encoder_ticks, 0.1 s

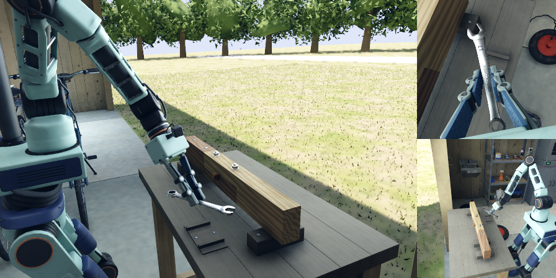R joints -88 -44 -121 141 -119 49 -55, 337 -322 109, 25 -48 -84, -89 -46 -1, 17. Torso joints 390. Base. Camera 25 -1009 492, 44 85 -29, 88 -48 -4
1042,1552,673,3652,690,2602,1424,17,390,0,0,2048

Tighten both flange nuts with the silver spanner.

1164,1649,713,3693,620,2400,1269,0,390,0,0,2048
